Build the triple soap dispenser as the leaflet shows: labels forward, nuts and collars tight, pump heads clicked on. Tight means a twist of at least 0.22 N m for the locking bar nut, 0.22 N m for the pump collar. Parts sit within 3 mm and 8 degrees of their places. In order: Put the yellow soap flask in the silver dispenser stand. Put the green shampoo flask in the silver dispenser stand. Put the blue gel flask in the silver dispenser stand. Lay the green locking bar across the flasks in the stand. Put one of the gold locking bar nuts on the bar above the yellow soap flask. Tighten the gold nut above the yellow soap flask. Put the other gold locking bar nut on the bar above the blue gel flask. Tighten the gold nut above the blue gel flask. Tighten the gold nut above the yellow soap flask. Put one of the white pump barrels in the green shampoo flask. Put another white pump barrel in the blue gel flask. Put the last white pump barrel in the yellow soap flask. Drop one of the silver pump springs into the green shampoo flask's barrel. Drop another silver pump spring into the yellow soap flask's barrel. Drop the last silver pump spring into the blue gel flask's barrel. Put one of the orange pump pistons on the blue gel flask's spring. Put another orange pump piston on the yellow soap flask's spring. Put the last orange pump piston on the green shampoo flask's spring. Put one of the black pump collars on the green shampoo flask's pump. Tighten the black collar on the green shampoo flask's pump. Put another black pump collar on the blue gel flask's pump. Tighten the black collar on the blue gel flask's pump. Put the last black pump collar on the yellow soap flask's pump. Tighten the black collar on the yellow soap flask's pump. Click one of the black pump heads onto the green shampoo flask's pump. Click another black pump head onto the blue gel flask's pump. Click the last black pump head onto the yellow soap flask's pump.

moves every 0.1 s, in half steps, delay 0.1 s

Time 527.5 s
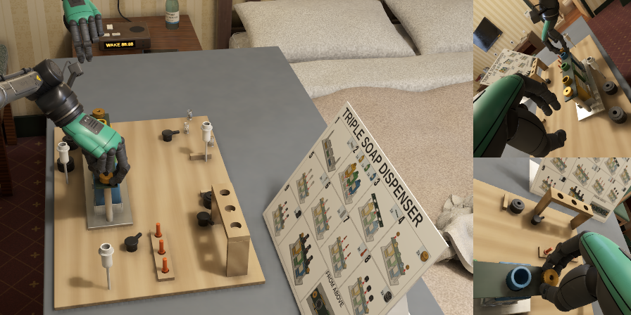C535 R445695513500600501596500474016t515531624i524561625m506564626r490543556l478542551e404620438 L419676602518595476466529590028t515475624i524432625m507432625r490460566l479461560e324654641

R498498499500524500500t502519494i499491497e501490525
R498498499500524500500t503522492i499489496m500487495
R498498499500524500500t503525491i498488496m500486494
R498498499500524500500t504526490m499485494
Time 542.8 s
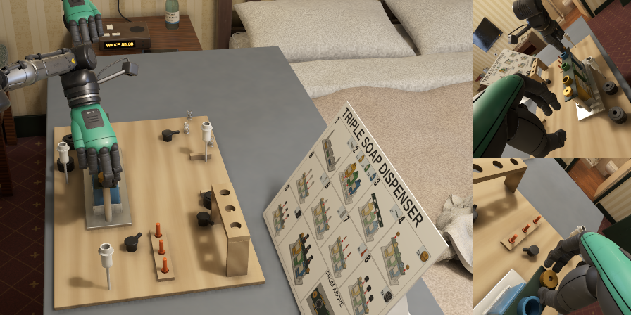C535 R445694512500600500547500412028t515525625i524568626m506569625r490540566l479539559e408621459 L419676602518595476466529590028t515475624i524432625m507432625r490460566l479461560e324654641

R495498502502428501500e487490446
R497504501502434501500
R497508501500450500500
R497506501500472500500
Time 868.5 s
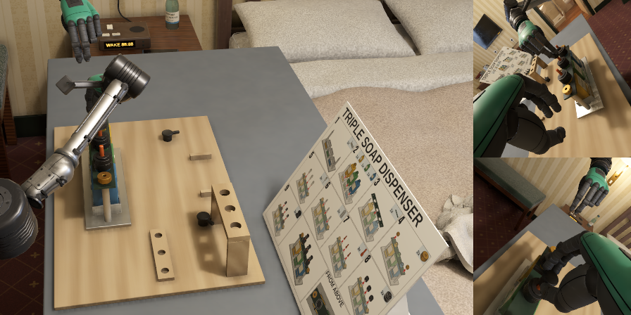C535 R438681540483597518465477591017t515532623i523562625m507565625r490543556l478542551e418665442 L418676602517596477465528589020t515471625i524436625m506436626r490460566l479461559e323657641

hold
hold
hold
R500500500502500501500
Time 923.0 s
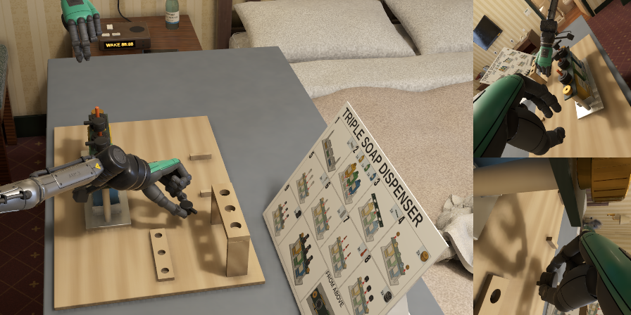C535 R481713513565575491513500599009t515529624i516562626m507544567r490541560l479540555e410646424 L418676603517596476465529589020t515471624i524436626m506436626r490460566l478461560e324658641

hold
R500498500
hold
R493496496500506500500
R488492489500514500500
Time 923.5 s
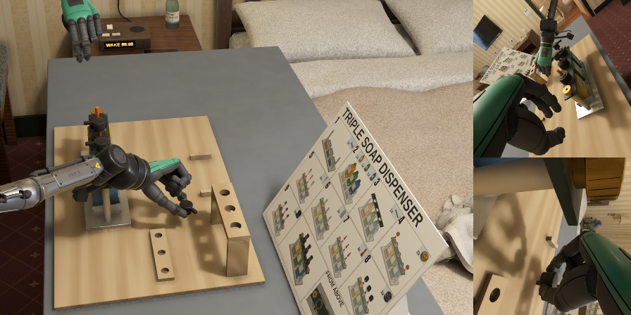C535 R481713512565575491513500599009t515529624i516562626m507544567r490541560l479540555e409646424 L418676603517596476465529589020t515471624i524436626m506436626r490460566l478461560e324659641

R476488481500526500500
R465488471500538500500
R455484461500552500500
R449484456500562500500e497494496
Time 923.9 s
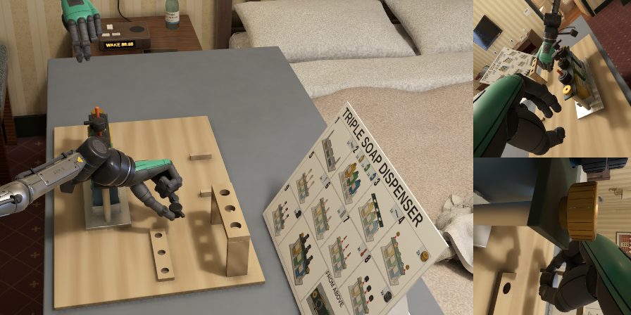C535 R476711507561576477535500594009t515529624i516562626m507544567r490541560l479540555e408648421 L419676603517596476465529589020t515471624i524436626m506436626r490460566l478461560e324659641

R445486454500566500500m500500501e504490506
R445492454500566500500t501506498i501494498r500500499e509488518
R446502452500566500500t501508498i501492498m500500499l500501499e514496525
R447508450498566499500r500501498e517494529
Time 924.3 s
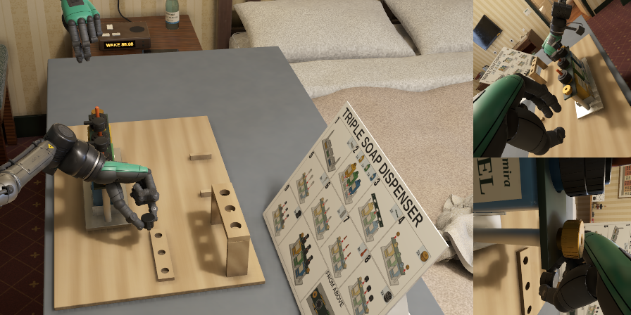C535 R464708496545576453574499568008t515529624i516562626m507544568r490541560l479540555e408647421 L419676603517596476465529589020t515471624i524436626m506436626r490460566l478461560e324659641

R445526449497566501500m500501498r500501498l500501498e522508536
R451530455498562499500e520510531
R459536461497550501500m500500499
R469536468499538502500
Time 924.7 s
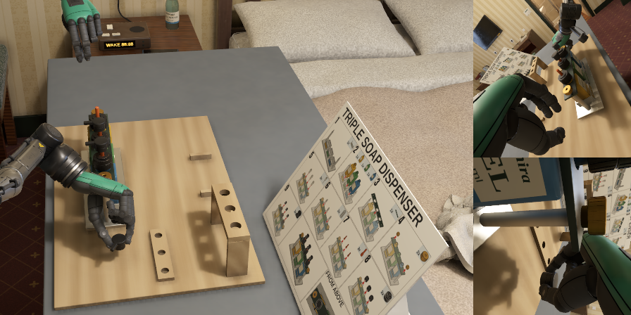C535 R452713485521576439596498529009t515530624i516562626m507545566r490542558l478541553e411648427 L419676603517596476465529589020t515471624i524436626m506436626r490460566l478461560e324659641

R481530481499526502500
R489522490499514502500t501507499i501493498r500500499
R496512495t501505499i500495498m500500501r500500501
Rl500499501
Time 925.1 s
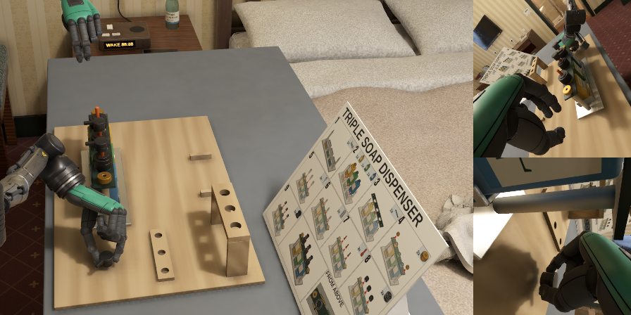C535 R448719482510576436599499513008t515529624i516561626m507544565r490542558l478541553e413652429 L419676603517596476465529589020t515471624i524436626m506436626r490460566l478461560e324659641

R500500500m500500502r500499502l500499502
Ri501495499
hold
R499504502
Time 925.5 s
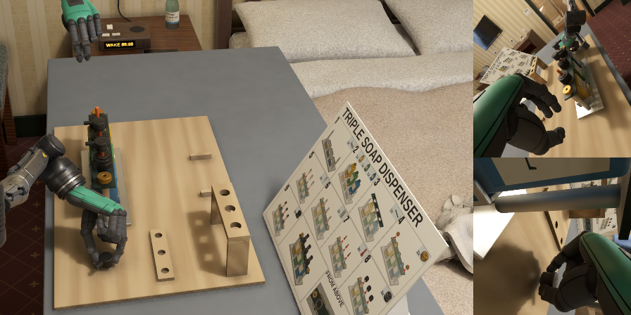C535 R448719481510576436599499513009t515529624i515562626m507544567r490541560l478540554e413652429 L418676603517596476465529589020t515471624i524436626m506436626r490460566l478461560e324659641

R499508502
R500510500
R500510500
hold
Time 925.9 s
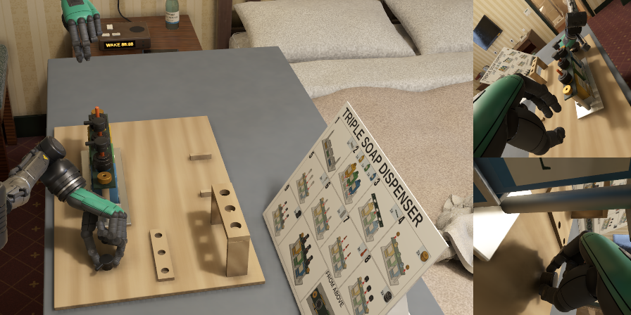C535 R448721482510576436599499513009t515529624i516562626m507544567r490541560l478540554e414653430 L418676603517596476465529589020t515471624i524436626m506436626r490460566l478461560e324659641

R500500500
hold
hold
hold
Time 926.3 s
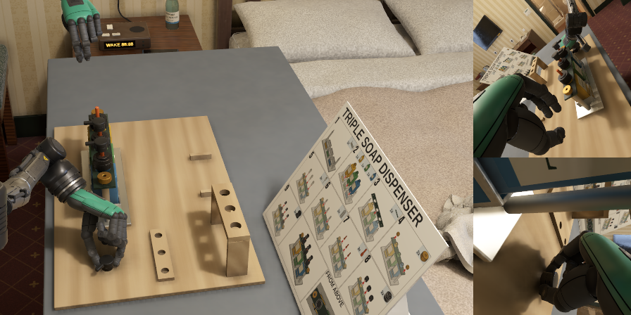C535 R448721482510576436599499513009t515529624i516562626m507544567r490541560l478540554e414653430 L418676603517596476465529589020t515471624i524436626m506436626r490460566l478461560e324659641

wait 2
Rm500500501
Rt500502500i500497500
Rt500499500i500501500m500500499
Rm500500499
Rt500498500i500502500
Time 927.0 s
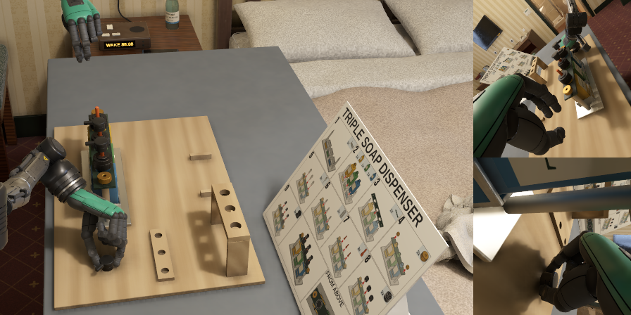C535 R448721482510576436599499513010t515528625i516563626m507544567r490541560l478540554e414653430 L418676603517596476465529589020t515471624i524436626m506436626r490460566l478461560e324659641

Rt500498500i500502500
Rt500496500i499504500
Rt500492500i499511499m500500502r500500502l500500502
Rm500501503l500499504
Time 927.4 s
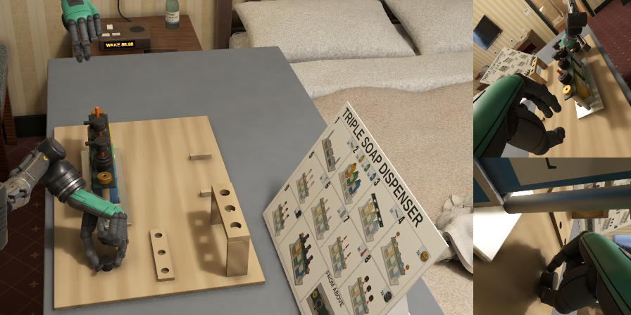C535 R448721482510576436599499513015t514525624i515566626m507544567r490541560l478540555e414653430 L418676603517596476465529589020t515471624i524436626m506436626r490460566l478461560e324659641

Ri500505500m499501504r500500502l501499504
Rt501498500m499499505r500500502
Ri500499500r500500502
Rm500499503r500500502l500500501
